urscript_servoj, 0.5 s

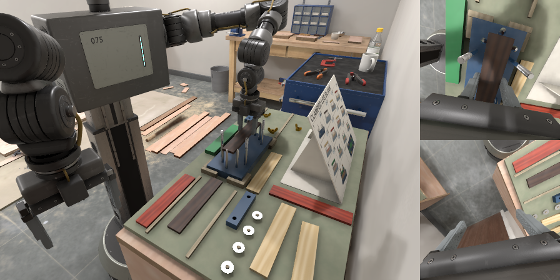R joints 120 35 -126 98 -70 22 149, 548 -313 249, 0 0 -100, 0 100 0, 110. L joints 105 45 -121 125 -68 -3 91, 422 307 126, 0 0 -100, 97 25 0, 44. Torso joints 779. Base. Camera 918 -343 600, -62 57 -54, 69 73 -2
servoj([2.0979, 0.6045, -2.1919, 1.7027, -1.2153, 0.3846, 2.6035]) # right
rq_move(0) # right
servoj([1.8245, 0.7893, -2.1037, 2.1797, -1.1853, -0.0452, 1.5900]) # left
rq_move(153) # left
set_torso([0.779])
set_base([0.000, 0.000, 0.0000])

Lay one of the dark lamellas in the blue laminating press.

servoj([2.0950, 0.6064, -2.1920, 1.7065, -1.2128, 0.3800, 2.6059]) # right
servoj([1.6708, 0.7609, -2.1536, 2.0890, -1.0838, -0.1802, 1.5190]) # left
rq_move(176) # left
set_torso([0.781])
